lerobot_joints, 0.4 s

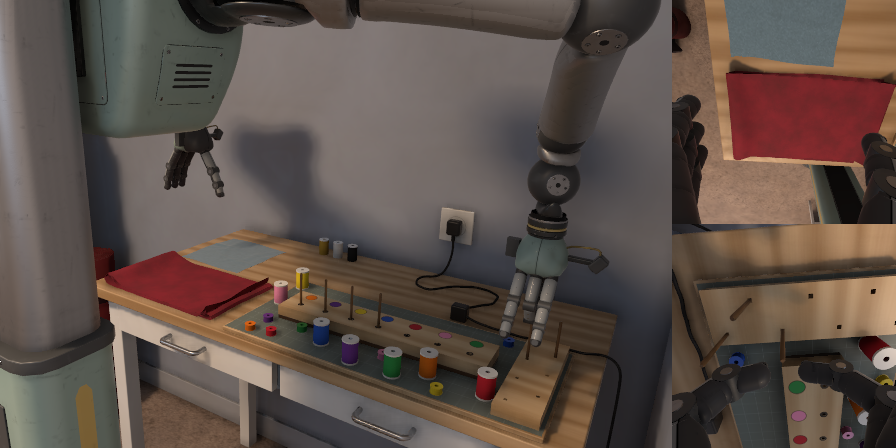R joints 85 68 -118 90 -58 -2 -70, 455 -485 107, 0 0 -100, -100 -2 0, 20, tips 0 -19 129, 23 102 130, 0 18 130, -23 103 129. L joints 102 55 -120 108 -69 0 -128, 480 318 213, 0 0 -100, 0 -100 0, 126, tips 0 76 145, 23 -74 147, 0 -74 147, -23 -74 147. Torso joints 824. Base. Camera -423 -632 501, 82 50 -28, 53 -85 3
{"right_j1.pos": 84.9, "right_j2.pos": 68.2, "right_j3.pos": -117.5, "right_j4.pos": 89.5, "right_j5.pos": -57.8, "right_j6.pos": -1.7, "right_j7.pos": -69.7, "right_grip.pos": 16, "right_thumb_x.pos": 0.0, "right_thumb_y.pos": -19.3, "right_thumb_z.pos": 129.1, "right_index_x.pos": 23.0, "right_index_y.pos": 101.9, "right_index_z.pos": 129.6, "right_middle_x.pos": 0.0, "right_middle_y.pos": 18.3, "right_middle_z.pos": 130.2, "right_ring_x.pos": -23.0, "right_ring_y.pos": 102.5, "right_ring_z.pos": 129.3, "left_j1.pos": 101.7, "left_j2.pos": 54.8, "left_j3.pos": -120.1, "left_j4.pos": 108.4, "left_j5.pos": -68.5, "left_j6.pos": 0.0, "left_j7.pos": -128.2, "left_grip.pos": 100, "left_thumb_x.pos": 0.0, "left_thumb_y.pos": 75.7, "left_thumb_z.pos": 144.9, "left_index_x.pos": 23.0, "left_index_y.pos": -74.1, "left_index_z.pos": 146.5, "left_middle_x.pos": 0.0, "left_middle_y.pos": -74.1, "left_middle_z.pos": 146.5, "left_ring_x.pos": -23.0, "left_ring_y.pos": -74.1, "left_ring_z.pos": 146.5, "t1.pos": 823.7, "forward.pos": 0.0, "left.pos": 0.0, "turn_left.pos": 0.0}

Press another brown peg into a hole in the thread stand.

{"right_j1.pos": 84.9, "right_j2.pos": 68.1, "right_j3.pos": -117.5, "right_j4.pos": 89.8, "right_j5.pos": -57.8, "right_j6.pos": -1.9, "right_j7.pos": -69.5, "right_grip.pos": 16, "right_thumb_x.pos": 0.0, "right_thumb_y.pos": -19.2, "right_thumb_z.pos": 129.2, "right_index_x.pos": 23.0, "right_index_y.pos": 102.0, "right_index_z.pos": 129.4, "right_middle_x.pos": 0.0, "right_middle_y.pos": 18.3, "right_middle_z.pos": 130.2, "right_ring_x.pos": -23.0, "right_ring_y.pos": 102.0, "right_ring_z.pos": 129.6, "left_j1.pos": 101.7, "left_j2.pos": 54.8, "left_j3.pos": -120.1, "left_j4.pos": 108.4, "left_j5.pos": -68.5, "left_j6.pos": 0.0, "left_j7.pos": -128.2, "left_grip.pos": 100, "left_thumb_x.pos": 0.0, "left_thumb_y.pos": 75.8, "left_thumb_z.pos": 144.9, "left_index_x.pos": 23.0, "left_index_y.pos": -74.1, "left_index_z.pos": 146.5, "left_middle_x.pos": 0.0, "left_middle_y.pos": -74.1, "left_middle_z.pos": 146.5, "left_ring_x.pos": -23.0, "left_ring_y.pos": -74.1, "left_ring_z.pos": 146.5, "t1.pos": 823.7, "forward.pos": 0.1, "left.pos": 0.0, "turn_left.pos": 0.0}
